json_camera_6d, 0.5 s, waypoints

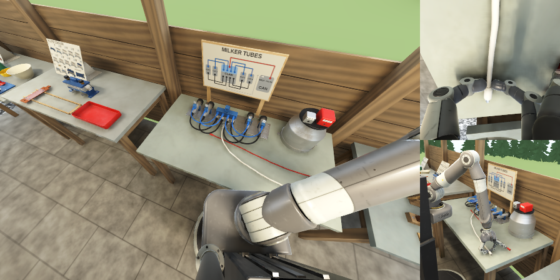R 597 344 802, 13 53 84, 43 -79 43, 7, tips 0 -19 158, 30 125 157, 0 12 161, -30 124 157. Base. Head 2 56. Camera 863, 0 -56 -83
{"arm": {"position": [0.597, 0.344, 0.802], "rotation": [-0.892, -0.308, 0.332, 0.434, -0.790, 0.433], "gripper": 0.007, "thumb": [0.000, -0.019, 0.158], "index": [0.030, 0.125, 0.157], "middle": [0.000, 0.012, 0.161], "ring": [-0.030, 0.124, 0.157]}, "base": [0.000, 0.000, 0.000], "head": [0.035, 0.978]}

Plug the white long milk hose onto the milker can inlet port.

{"arm": {"position": [0.597, 0.336, 0.791], "rotation": [-0.891, -0.309, 0.332, 0.435, -0.791, 0.431], "gripper": 0.000, "thumb": [0.000, -0.002, 0.149], "index": [0.030, 0.112, 0.167], "middle": [0.000, -0.013, 0.144], "ring": [-0.030, 0.110, 0.168]}, "base": [0.000, 0.000, 0.000], "head": [0.035, 0.976]}
